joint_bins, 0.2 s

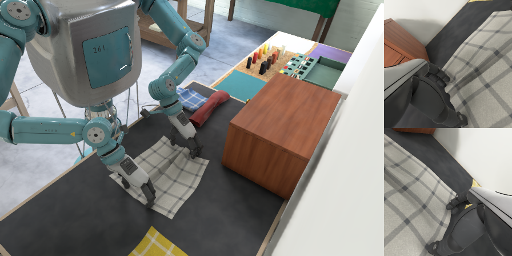R joints 57 53 -66 102 36 -58 51, 552 -264 15, 1 0 -100, 100 6 1, 76, tips 15 1 125, 21 92 126, 4 92 126. L joints 68 4 -83 82 23 -83 80, 535 -39 15, 0 0 -100, -100 -4 0, 76, tips 15 -2 124, 21 -92 125, 4 -93 125. Torso joints 276. Base. Camera 925 -550 687, -43 61 -67, 78 62 6

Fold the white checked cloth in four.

128 128 128 128 128 128 128 201 128 128 128 128 128 128 128 129 127 128 127 128 128 128 128 128 204 128 129 128 128 128 128 128 128 128 128 128 128 128
